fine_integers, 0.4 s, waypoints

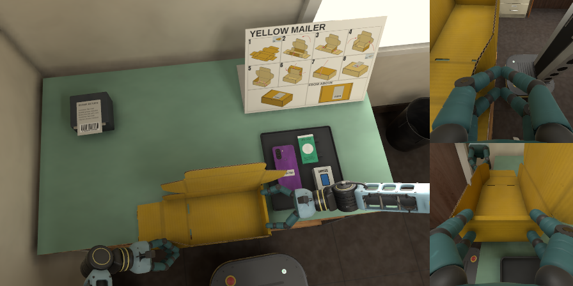R 351 3 67, 5 92 -39, 100 -5 1, 80, tips 20 -48 131, 19 48 131, -19 49 131, -19 -49 131. L 275 307 34, -2 -79 -62, -100 2 0, 0, tips 18 5 132, 19 -7 132, -19 -8 131, -19 5 131. Base. Camera 237 200 1104, 31 -7 -95, -17 -99 1
35081,320,6655,-15326,-14742,-10296,7969,1955,-4759,13129,1857,4830,13089,-1857,4854,13069,-1857,-4878,13054,27549,30672,3378,16567,-16928,8048,0,1833,538,13150,1857,-652,13212,-1857,-809,13088,-1857,472,13102,0,0,0

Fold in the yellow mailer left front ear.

35067,367,6070,-15391,-14709,-10160,7919,1813,-4743,13119,1857,4692,13134,-1857,4727,13127,-1857,-4756,13086,32168,28776,3052,16846,-19369,5990,0,1833,135,12947,1857,33,12937,-1857,-386,12891,-1857,55,12940,4,-7,-4
